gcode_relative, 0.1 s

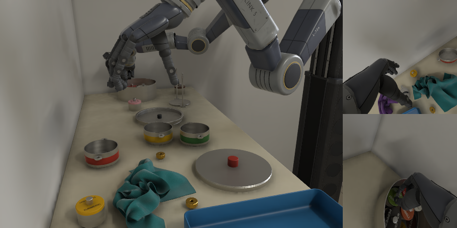R 600 -544 61, 0 -3 -100, 12 -99 3, 3, tips 15 33 124, 16 57 125, 7 44 65, -10 42 58, -22 41 52. L 602 350 286, 3 0 -100, -100 0 -3, 92, tips 15 12 123, 19 -106 124, 4 -85 123, -13 -92 123, -28 -99 105. Base. Camera 658 868 404, -19 -92 -34, -98 21 -3

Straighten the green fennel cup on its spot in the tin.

T1 G91 G1 X0.0 Y0.0 Z0.0 A0.0 B0.0 C0.0 S0.1
T2 G91 G1 X0.0 Y0.0 Z0.0 A0.0 B0.0 C0.0 S71.4
T2 M100 (middle) 0.6 2.5 -13.1
T2 M100 (ring) -0.1 2.7 -19.3
T2 M100 (little) 2.5 15.3 -24.3
